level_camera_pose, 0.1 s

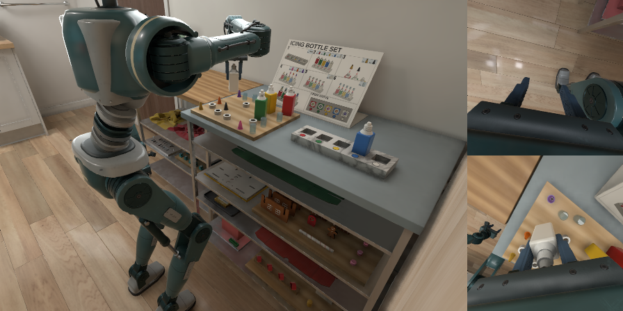R 5 318 1165, 0 100 0, 100 0 6, 42. L -450 847 1082, -1 100 -1, 71 -1 -71, 61. Base. Camera 1309, 1 53 85, 100 -1 0
R501579541500600500600500506042 L388712520499600499571499429061 B500500500

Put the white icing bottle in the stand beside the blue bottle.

R502570540500600500600500508036
